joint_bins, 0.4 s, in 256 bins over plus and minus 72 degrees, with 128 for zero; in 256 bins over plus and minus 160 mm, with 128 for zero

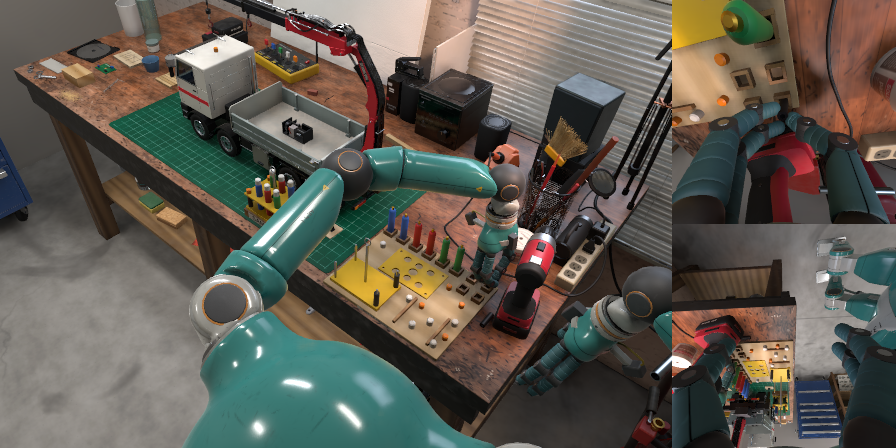R joints 117 100 -61 134 124 -78 -108, 360 -191 989, 4 33 -94, -99 12 0, 110, tips 0 -64 146, 12 63 147, -12 63 147. L joints 130 33 -95 65 -63 77 34, 578 -31 872, -6 -13 -99, 93 -37 -1, 2, tips 0 10 145, 12 -12 147, -12 -6 146. Torso joints 366. Base. Camera -227 -184 1735, 60 41 -69, 57 -82 0

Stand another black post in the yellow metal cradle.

128 128 128 128 128 128 128 222 128 128 128 128 128 128 128 128 128 136 133 132 128 132 138 128 0 128 128 128 128 128 128 128 128 128 128 128 128 128
